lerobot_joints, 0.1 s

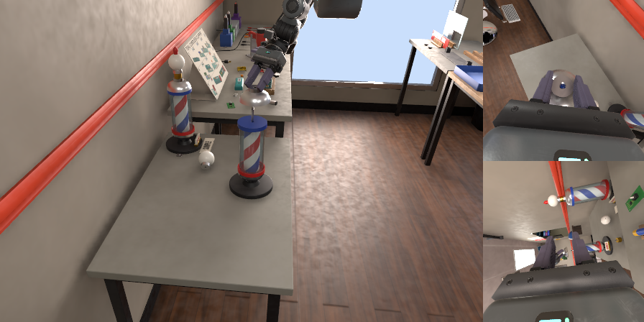R joints 21 40 -86 116 30 -2 -64, 362 60 330, 59 81 0, 0 0 -100, 34. L joints -2 131 -55 121 -8 -33 -21, 321 705 420, 44 61 -66, 81 -59 0, 40. Torso joints 569. Base. Camera 258 1786 822, 8 -84 -54, -100 -10 0
{"right_j1.pos": 20.9, "right_j2.pos": 39.6, "right_j3.pos": -86.0, "right_j4.pos": 116.0, "right_j5.pos": 29.8, "right_j6.pos": -1.6, "right_j7.pos": -63.8, "right_grip.pos": 36, "left_j1.pos": -2.4, "left_j2.pos": 131.4, "left_j3.pos": -55.4, "left_j4.pos": 121.0, "left_j5.pos": -7.9, "left_j6.pos": -32.8, "left_j7.pos": -20.7, "left_grip.pos": 43, "t1.pos": 569.5, "forward.pos": 0.0, "left.pos": 0.0, "turn_left.pos": 0.0}

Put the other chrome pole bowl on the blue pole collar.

{"right_j1.pos": 20.9, "right_j2.pos": 39.3, "right_j3.pos": -86.0, "right_j4.pos": 115.9, "right_j5.pos": 29.8, "right_j6.pos": -1.7, "right_j7.pos": -63.8, "right_grip.pos": 36, "left_j1.pos": -2.3, "left_j2.pos": 131.5, "left_j3.pos": -55.5, "left_j4.pos": 120.9, "left_j5.pos": -7.8, "left_j6.pos": -32.7, "left_j7.pos": -20.8, "left_grip.pos": 32, "t1.pos": 569.5, "forward.pos": 4.8, "left.pos": -17.5, "turn_left.pos": 0.0}
